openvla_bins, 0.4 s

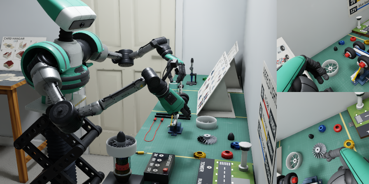R 155 50 1329, 14 21 97, 70 66 -25, 96, tips 15 -12 123, 24 105 124, 7 107 126, -10 40 66, -22 39 59. L 179 -59 1625, -6 100 -4, -87 -3 49, 17, tips 16 -31 124, 24 -63 125, 6 -63 125, -9 -40 66, -21 -39 59. Base. Camera 617, -2 -96 -29

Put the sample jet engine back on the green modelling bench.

94 131 75 82 113 118 255 128 128 128 128 128 128 128 128 128 128 128 128 128 128 128 121 113 136 142 128 124 46 128 128 128 128 128 128 128 128 128 128 128 128 128 128 128 128 128 128
